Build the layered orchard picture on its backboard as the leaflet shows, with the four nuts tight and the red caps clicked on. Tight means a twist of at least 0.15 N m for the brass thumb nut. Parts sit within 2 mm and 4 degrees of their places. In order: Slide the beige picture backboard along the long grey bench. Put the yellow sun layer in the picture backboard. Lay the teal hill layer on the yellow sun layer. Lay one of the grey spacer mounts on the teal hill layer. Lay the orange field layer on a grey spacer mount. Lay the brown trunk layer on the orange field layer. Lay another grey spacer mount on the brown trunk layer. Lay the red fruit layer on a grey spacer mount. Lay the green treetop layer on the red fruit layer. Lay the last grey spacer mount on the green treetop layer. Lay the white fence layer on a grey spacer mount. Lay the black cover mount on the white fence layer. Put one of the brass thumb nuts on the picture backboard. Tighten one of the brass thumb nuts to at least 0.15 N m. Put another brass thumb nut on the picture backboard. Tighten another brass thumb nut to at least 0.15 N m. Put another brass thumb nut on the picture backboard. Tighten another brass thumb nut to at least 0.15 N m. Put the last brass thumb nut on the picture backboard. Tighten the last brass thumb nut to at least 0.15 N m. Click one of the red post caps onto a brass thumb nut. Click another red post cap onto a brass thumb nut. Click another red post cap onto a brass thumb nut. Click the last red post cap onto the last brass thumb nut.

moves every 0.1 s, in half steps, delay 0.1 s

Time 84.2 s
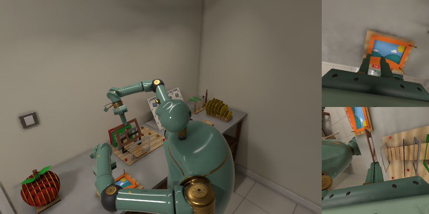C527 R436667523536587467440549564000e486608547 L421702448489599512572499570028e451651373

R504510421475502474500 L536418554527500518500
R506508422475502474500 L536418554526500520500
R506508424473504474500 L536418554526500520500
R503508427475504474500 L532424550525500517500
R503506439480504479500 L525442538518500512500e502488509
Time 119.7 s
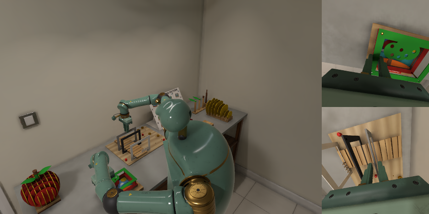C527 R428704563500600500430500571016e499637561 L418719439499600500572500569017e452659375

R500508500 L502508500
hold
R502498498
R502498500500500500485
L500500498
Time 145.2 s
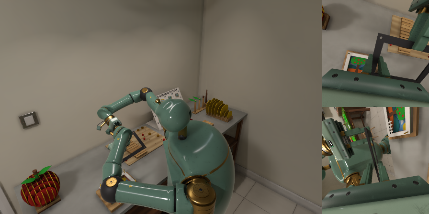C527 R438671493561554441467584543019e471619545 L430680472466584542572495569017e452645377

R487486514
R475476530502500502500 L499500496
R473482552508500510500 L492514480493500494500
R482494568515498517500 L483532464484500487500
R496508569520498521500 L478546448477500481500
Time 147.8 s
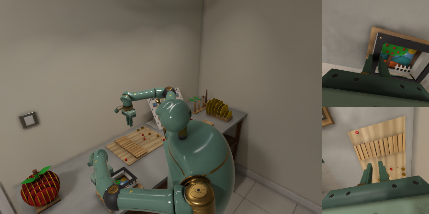C527 R437684554500600500430500571019e509625560 L416718441500600500572500570017e453658378

L502508500
L500508500
L500508500
L500508500
hold
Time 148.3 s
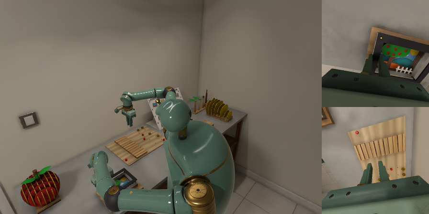C527 R437684553500600500430500571019e509625560 L416720441500600500572500570017e453659378

hold
hold
L502508498
L502518498498500500500
L500520500
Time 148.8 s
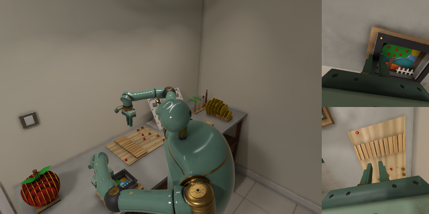C527 R437684553500600500430500571019e509625560 L417722441500600500572500570017e453660378

L500516500500500500511
L502508500
hold
hold
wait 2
L500496498
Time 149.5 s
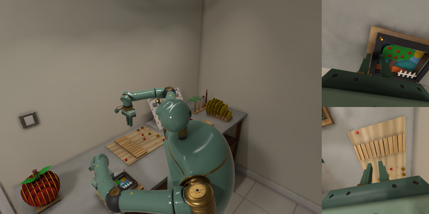C527 R437684553500600500430500571019e509625560 L417725441500600499572500570028e454662379

L500484498
L500470500
L502458500
L502452500
L500460500
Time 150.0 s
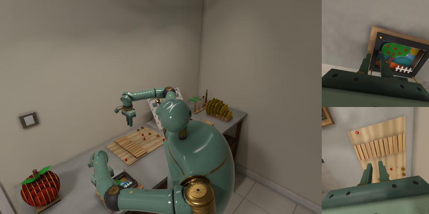C527 R437684553500600500430500571019e509625560 L417718441500600500572501570028e453659378

L500474500
L502488500
hold
hold
hold
R505494497 L498490473
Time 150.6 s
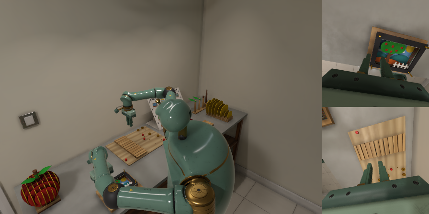C527 R437684553500600500430500571019e509625560 L417713441500600500572500570028e452655378

R507490495 L493482443
R508486489 L491474416
R511482488 L490470402
R513478488 L489468398
R513476486 L489468396
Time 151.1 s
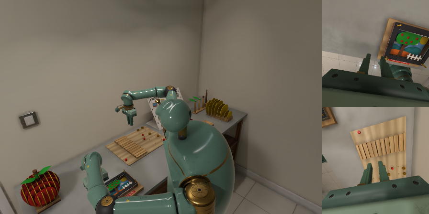C527 R439680552500600500430500571019e511623559 L414707422499600500572501570028e451652362

R515474485 L490470394
R518472483 L488474393
R516474483 L488482391
R515476485500498500500 L488490391
R513478486 L488496391
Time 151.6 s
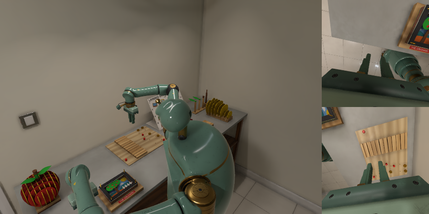C527 R444673547500600500429500571019e515618558 L411701389499600500572500570028e457649334

R512480490500500500500 L488498391
R510484492 L490500394
R508488493 L490500400
R505492495 L492498423
R505494497 L495498448
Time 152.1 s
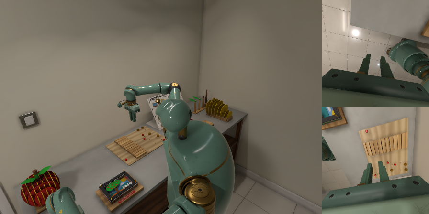C527 R446669545500600500429500571019e517616557 L408701364500600500572500570028e465650321

L498500473
hold
hold
hold
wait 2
B496496494
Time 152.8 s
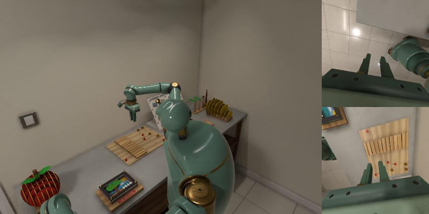C527 R446669545500600500429500571019e517616557 L407701359500600499572501570028e467650318

B490490484
B483485473
R505500505 B477480463
B472475456
B469472451
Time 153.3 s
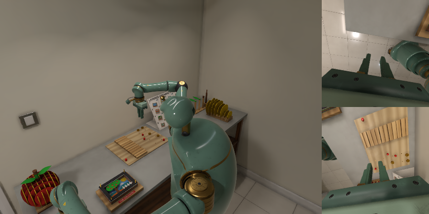C527 R462669559500600500435500576019e534616565 L408701377500600500577500564028e465650331

B467471448
B467471448
B468473452
B472476457
B478480464
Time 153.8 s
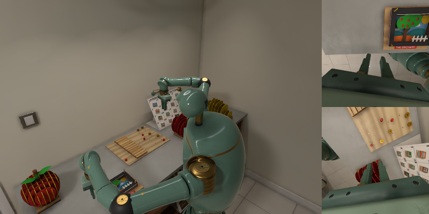C527 R509669591500600500452500588019e584616583 L419701424500600499588501547028e465650370

B484485474
B491491486
B497496493
B500495490
B500490481
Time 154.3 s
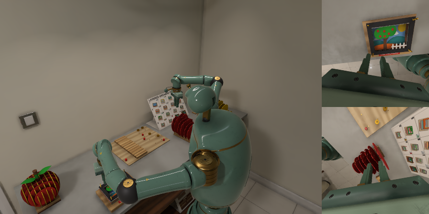C527 R525669599500600500458500591019e596616585 L424700438499600499592501540028e465650379

B500484470
B500479459
L502498502 B500475450
B499471442
B499467435
